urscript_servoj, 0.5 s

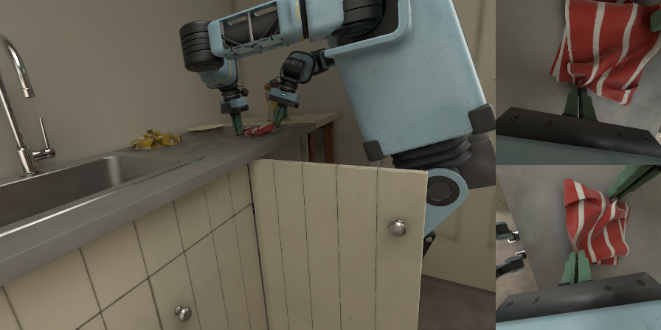R joints 100 34 -96 132 56 -78 12, 384 -60 943, 33 21 -92, 94 -4 33, 3. L joints 105 19 -96 87 91 -78 -38, 498 38 932, -3 -9 -100, -96 28 0, 5. Torso joints 466. Base. Camera -75 843 1064, 55 -80 -26, -84 -53 -12
servoj([1.7540, 0.5873, -1.6779, 2.2954, 0.9758, -1.3560, 0.2057]) # right
rq_move(248) # right
servoj([1.8380, 0.3255, -1.6822, 1.5186, 1.5818, -1.3628, -0.6671]) # left
rq_move(244) # left
set_torso([0.466])
set_base([0.000, 0.000, 0.0000])

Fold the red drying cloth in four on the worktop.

servoj([1.7540, 0.5873, -1.6776, 2.2950, 0.9775, -1.3557, 0.2053]) # right
rq_move(253) # right
servoj([1.8308, 0.3122, -1.6757, 1.4788, 1.5885, -1.3622, -0.6942]) # left
rq_move(196) # left
